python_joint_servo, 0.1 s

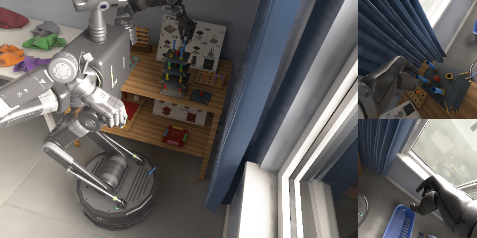R joints 76 119 -22 140 121 -81 29, 207 -336 1161, 1 0 -100, 100 8 1, 23, tips 15 20 125, 15 73 125, 7 44 74, -10 40 66, -22 39 59. L joints 98 115 -72 125 115 -72 -20, 270 422 1070, 4 -2 -100, -85 52 -5, 0, tips 16 -38 124, 16 -60 125, 7 -45 64, -10 -42 57, -22 -41 52. Torso joints 280. Base. Camera 500 -852 1757, -12 70 -70, 97 24 8
right.servo_j([1.335, 2.085, -0.389, 2.451, 2.106, -1.421, 0.515])
right.gripper.move(0.023)
right.move_thumb(0.015, 0.020, 0.125)
right.move_index(0.015, 0.073, 0.125)
right.move_middle(0.007, 0.044, 0.074)
right.move_ring(-0.010, 0.040, 0.066)
right.move_little(-0.022, 0.039, 0.059)
left.servo_j([1.709, 2.015, -1.258, 2.177, 2.003, -1.258, -0.351])
left.gripper.move(0.000)
left.move_thumb(0.016, -0.038, 0.124)
left.move_index(0.016, -0.060, 0.125)
left.move_middle(0.007, -0.045, 0.064)
left.move_ring(-0.010, -0.042, 0.057)
left.move_little(-0.022, -0.041, 0.052)
torso.move(0.280)
base.move(0.000, 0.000, 0.000)

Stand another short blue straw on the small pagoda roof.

right.move_index(0.015, 0.074, 0.125)
right.move_little(-0.021, 0.039, 0.059)
left.servo_j([1.708, 2.017, -1.264, 2.178, 2.001, -1.253, -0.353])
left.move_thumb(0.017, -0.043, 0.123)
left.move_index(0.016, -0.056, 0.124)
left.move_ring(-0.011, -0.042, 0.058)
left.move_little(-0.021, -0.041, 0.052)
